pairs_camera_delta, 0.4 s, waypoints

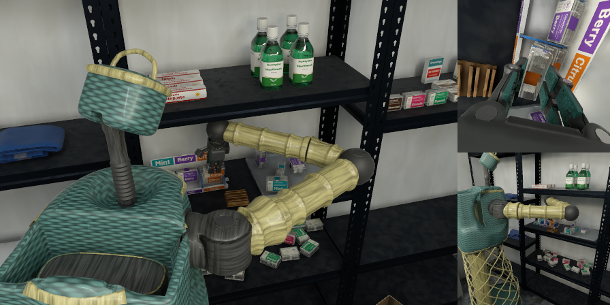R -58 51 1701, -10 57 81, -19 -81 55, 31. Base. Camera 1046, -3 -85 -52

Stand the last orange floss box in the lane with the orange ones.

position x=-6 y=+1 z=+1 rotation rx=-1.0 ry=+0.6 rz=-3.0 grip=-4
